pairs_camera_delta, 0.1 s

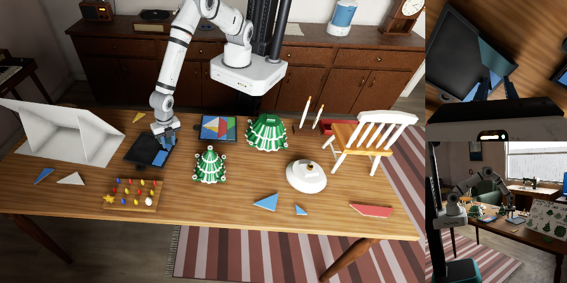R -191 9 1025, -2 70 71, 87 -34 36, 32. Base. Camera 774, 2 -71 -71

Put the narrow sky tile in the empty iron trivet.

position x=+3 y=-16 z=-20 rotation rx=+0.0 ry=+0.5 rz=+0.5
